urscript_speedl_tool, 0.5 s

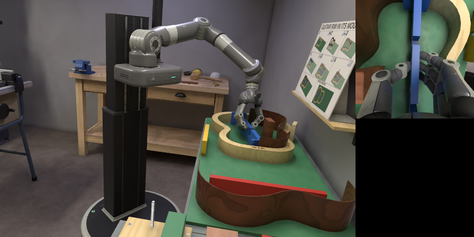R 368 417 1212, -6 91 -41, -100 -7 -1, 12, tips 0 -18 175, 30 17 178, 0 17 178, -30 16 178. Base. Camera 1346, 2 32 95, 100 -7 0

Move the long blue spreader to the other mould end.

speedl(in_tool([0.051, 0.009, -0.114, 0.00, 0.00, 0.00]), a=5)
rq_move(255)
set_thumb([0.000, 0.000, 0.000])
set_index([0.000, 0.000, 0.000])
set_middle([0.000, 0.000, 0.000])
set_ring([0.000, 0.000, 0.000])
set_base([0.000, 0.000, 0.000])
